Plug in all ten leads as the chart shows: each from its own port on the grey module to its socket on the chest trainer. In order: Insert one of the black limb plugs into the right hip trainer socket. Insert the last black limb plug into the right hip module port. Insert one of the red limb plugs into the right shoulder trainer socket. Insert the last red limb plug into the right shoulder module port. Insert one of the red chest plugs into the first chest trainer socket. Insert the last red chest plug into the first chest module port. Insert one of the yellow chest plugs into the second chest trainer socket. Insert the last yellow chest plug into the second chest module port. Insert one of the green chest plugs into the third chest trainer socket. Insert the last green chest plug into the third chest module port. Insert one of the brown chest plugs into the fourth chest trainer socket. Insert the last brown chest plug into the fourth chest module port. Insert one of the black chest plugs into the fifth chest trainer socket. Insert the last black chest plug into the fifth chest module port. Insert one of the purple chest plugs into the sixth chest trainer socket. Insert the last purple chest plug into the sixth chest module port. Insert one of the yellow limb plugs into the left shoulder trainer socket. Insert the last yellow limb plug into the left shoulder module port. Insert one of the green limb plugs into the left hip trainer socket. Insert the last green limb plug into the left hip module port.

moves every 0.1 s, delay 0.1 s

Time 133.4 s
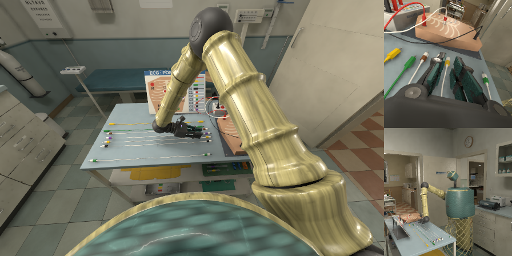C547 R516646377592537508509500400021e517519354 E492547

R517507499e511503505
R516503500e511501504
R516502502e510498502
R514502501e508499502
R509503500
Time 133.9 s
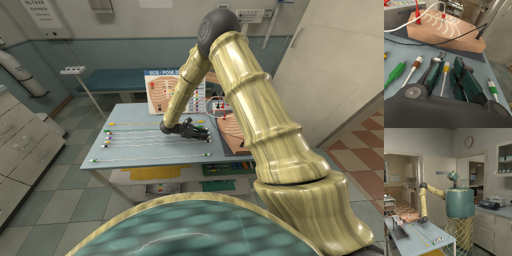C547 R524649377592538507508500400021e523520356 E492547

R505504500
R502503500
R501502500500500500490
R501502500500501500490
R501502500500500500490
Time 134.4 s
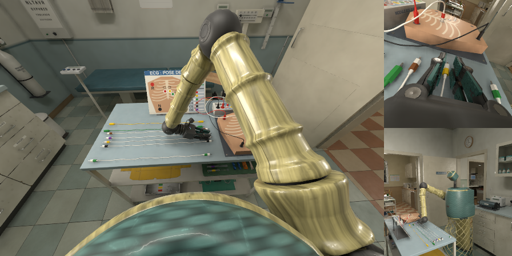C547 R527650377592538507508500400014e524520357 E492547

R501502500500500500493
R501502500500500500493
R501502500500500500493
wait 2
R492500500
R483496499
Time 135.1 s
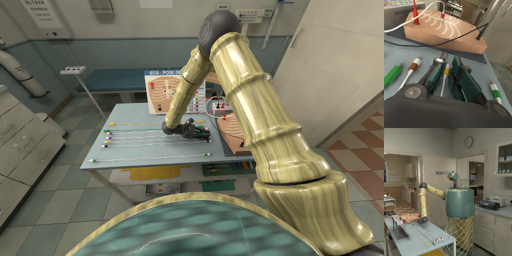C547 R527650377593537507507500400014e524521357 E492547

R473487498e491496495
R470477498
R479461499500500501500
R490448499e511460482
R503441499499501506500e532452481
